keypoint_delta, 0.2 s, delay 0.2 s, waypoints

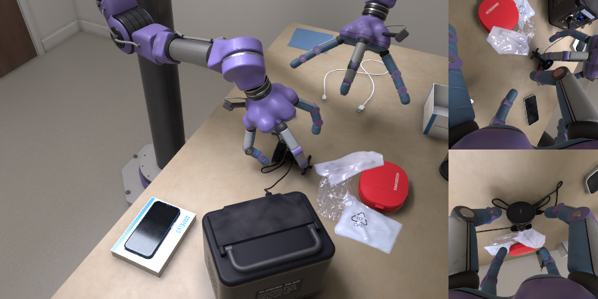R 160 663 692, 46 89 0, 84 -44 30, 124, tips 0 -72 179, 71 0 179, 0 71 179, -71 0 179. L 312 588 826, -33 78 -53, -30 -62 -73, 46, tips 0 33 179, 146 0 157, 0 -33 179, -146 0 157. Camera 736, 0 70 71, 100 0 0

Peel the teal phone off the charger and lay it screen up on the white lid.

R507517501500499497500500500t500500500i500500500m500500500r500500500 L500501501501500502499496494i500500500m500500500r500500500
